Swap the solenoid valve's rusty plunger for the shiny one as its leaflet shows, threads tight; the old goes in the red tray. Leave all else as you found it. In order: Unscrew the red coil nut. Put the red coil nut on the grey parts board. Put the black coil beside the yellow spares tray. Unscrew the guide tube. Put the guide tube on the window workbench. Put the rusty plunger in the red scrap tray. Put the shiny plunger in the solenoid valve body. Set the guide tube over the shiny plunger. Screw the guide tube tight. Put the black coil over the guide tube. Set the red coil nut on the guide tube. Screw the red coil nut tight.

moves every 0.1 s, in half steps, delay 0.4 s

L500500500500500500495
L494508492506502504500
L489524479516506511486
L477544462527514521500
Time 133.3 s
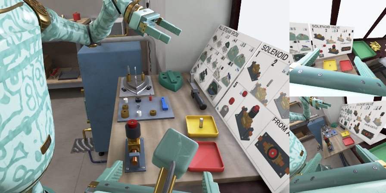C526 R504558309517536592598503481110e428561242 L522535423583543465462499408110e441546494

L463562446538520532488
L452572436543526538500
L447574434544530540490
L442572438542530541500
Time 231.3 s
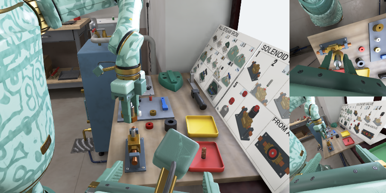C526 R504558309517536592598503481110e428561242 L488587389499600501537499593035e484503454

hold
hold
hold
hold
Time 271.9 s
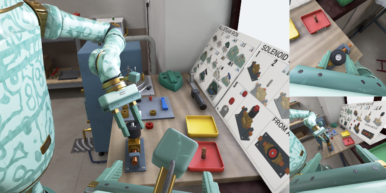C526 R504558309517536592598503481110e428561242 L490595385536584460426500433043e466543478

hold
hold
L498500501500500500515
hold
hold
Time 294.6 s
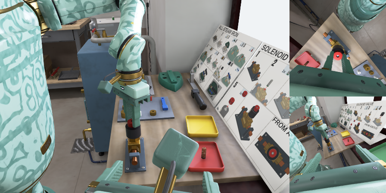C526 R504558309517536592598503481110e428561242 L489588386500600500438500579025e485507453

L497498499498616501500
L498498501498620501500
L498498501497620499500
L498498501497620499500
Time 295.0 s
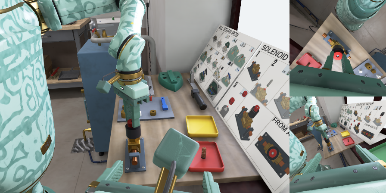C526 R504558309517536592598503481110e428561242 L489588386500600500450500587025e485508453

L498498501497620499500
L498498501498618501500
L498498501498620501500e495538509
L498498501498620501500
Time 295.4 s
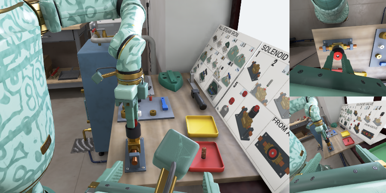C526 R504558308517536592598503481110e428561242 L489588386500600500524500597025e485515455

L499498503498620501500
L499498503498620501500
L499498503497618499500
L501498502497616499500
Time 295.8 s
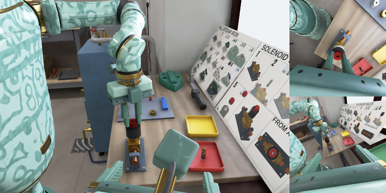C526 R504558308517536592598503481110e428561242 L489588386500600500595500532025e485521456

L501498502497618499500e494534502
L501498502497618499500
L501498502497618499500
L501498502497618499500e491534500
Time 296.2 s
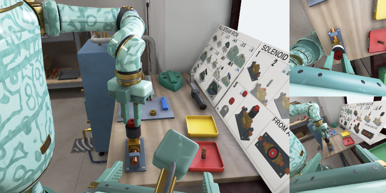C526 R504558308517536592598503481110e427561242 L488588386500600500584500446025e484528457

L502498499497618499500
L502498499497620499500
L502498499496618500500
L502498499496618500500e487538499
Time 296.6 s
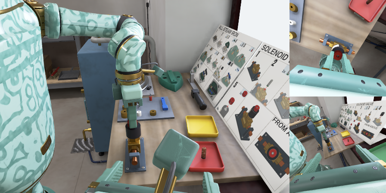C526 R504558308517536592598503481110e428561242 L488588386499600500521501402025e483535457

L500498500496618500500
L499498498496614500500
L499498498496584500500
L499498498498552501500
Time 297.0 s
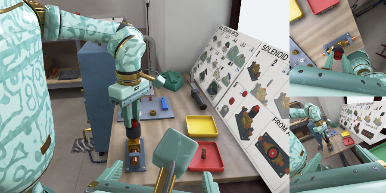C526 R504558309517536592598503481110e428561242 L488588386500600501429501430025e481541457

L499498498498526501500
hold
hold
L499498498498500501512
